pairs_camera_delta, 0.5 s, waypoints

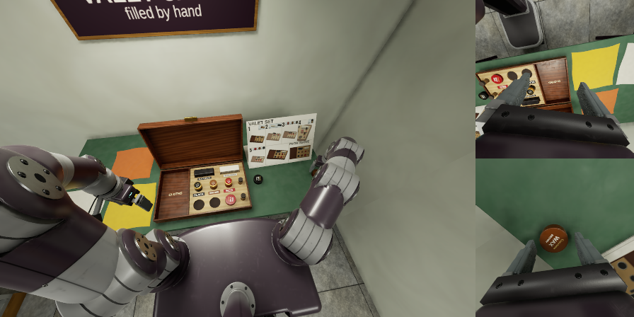R 487 80 958, 1 57 82, -93 -30 21, 75. L -361 158 556, -1 57 82, -98 -17 11, 94. Base. Head -8 55. Camera 1671, 0 -57 -82

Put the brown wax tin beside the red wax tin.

R: position x=+0 y=+9 z=+12 rotation rx=+0.3 ry=-0.1 rz=+0.1 | L: position x=+0 y=+0 z=+0 | base forward=+0 left=+0 turn_left=+0.0
